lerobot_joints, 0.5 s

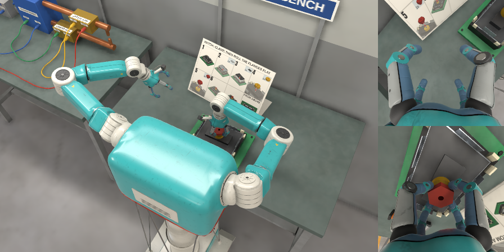R joints 71 18 -66 95 71 -96 100, 389 -2 105, 1 0 -100, 97 -24 1, 43, tips 0 -28 122, 28 0 122, 0 28 123, -28 0 123. L joints 40 94 -40 128 -91 51 -46, 425 323 217, 44 -35 -83, -15 -94 31, 94, tips 0 53 124, 54 0 123, 0 -54 123, -54 0 123. Torso joints 512. Base. Camera -478 -401 1522, 48 31 -82, 50 -87 -4
{"right_j1.pos": 70.7, "right_j2.pos": 18.4, "right_j3.pos": -66.2, "right_j4.pos": 95.1, "right_j5.pos": 71.3, "right_j6.pos": -96.3, "right_j7.pos": 100.1, "right_grip.pos": 34, "right_thumb_x.pos": 0.0, "right_thumb_y.pos": -27.9, "right_thumb_z.pos": 122.5, "right_index_x.pos": 27.6, "right_index_y.pos": 0.0, "right_index_z.pos": 122.4, "right_middle_x.pos": 0.0, "right_middle_y.pos": 28.1, "right_middle_z.pos": 122.5, "right_ring_x.pos": -28.2, "right_ring_y.pos": 0.0, "right_ring_z.pos": 122.8, "left_j1.pos": 40.3, "left_j2.pos": 93.8, "left_j3.pos": -39.6, "left_j4.pos": 127.7, "left_j5.pos": -91.2, "left_j6.pos": 51.0, "left_j7.pos": -46.0, "left_grip.pos": 75, "left_thumb_x.pos": 0.0, "left_thumb_y.pos": 53.4, "left_thumb_z.pos": 123.6, "left_index_x.pos": 53.9, "left_index_y.pos": 0.0, "left_index_z.pos": 123.0, "left_middle_x.pos": 0.0, "left_middle_y.pos": -53.9, "left_middle_z.pos": 123.2, "left_ring_x.pos": -53.7, "left_ring_y.pos": 0.0, "left_ring_z.pos": 122.8, "t1.pos": 511.8, "forward.pos": 0.0, "left.pos": 0.0, "turn_left.pos": 0.0}

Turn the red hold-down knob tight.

{"right_j1.pos": 70.6, "right_j2.pos": 18.2, "right_j3.pos": -66.2, "right_j4.pos": 95.0, "right_j5.pos": 71.2, "right_j6.pos": -96.4, "right_j7.pos": 101.0, "right_grip.pos": 40, "right_thumb_x.pos": 0.0, "right_thumb_y.pos": -32.6, "right_thumb_z.pos": 122.8, "right_index_x.pos": 32.1, "right_index_y.pos": 0.0, "right_index_z.pos": 123.0, "right_middle_x.pos": 0.0, "right_middle_y.pos": 32.2, "right_middle_z.pos": 123.4, "right_ring_x.pos": -32.6, "right_ring_y.pos": 0.0, "right_ring_z.pos": 123.3, "left_j1.pos": 40.2, "left_j2.pos": 93.9, "left_j3.pos": -39.6, "left_j4.pos": 127.7, "left_j5.pos": -91.1, "left_j6.pos": 51.0, "left_j7.pos": -46.0, "left_grip.pos": 75, "left_thumb_x.pos": 0.0, "left_thumb_y.pos": 53.3, "left_thumb_z.pos": 123.6, "left_index_x.pos": 53.7, "left_index_y.pos": 0.0, "left_index_z.pos": 122.9, "left_middle_x.pos": 0.0, "left_middle_y.pos": -53.8, "left_middle_z.pos": 123.3, "left_ring_x.pos": -53.9, "left_ring_y.pos": 0.0, "left_ring_z.pos": 122.9, "t1.pos": 511.9, "forward.pos": 0.0, "left.pos": 0.0, "turn_left.pos": 0.0}
